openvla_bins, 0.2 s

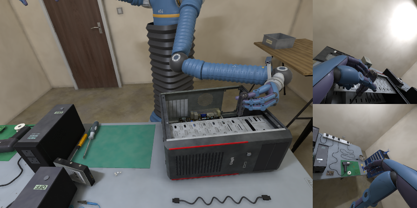R -557 -502 805, 9 83 55, -76 41 -50, 116, tips 15 -27 139, 23 111 142, 6 111 142, -11 112 137. L 326 -14 622, -95 30 6, -10 -51 86, 29, tips 16 -19 145, 24 -63 142, 6 -63 141, -10 -36 58. Camera 598, -9 -83 -55

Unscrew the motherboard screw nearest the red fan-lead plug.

128 128 128 128 128 128 255 128 128 128 128 128 128 128 128 128 128 128 128 128 128 128 125 111 117 31 128 128 128 128 128 128 128 128 128 128 128 128
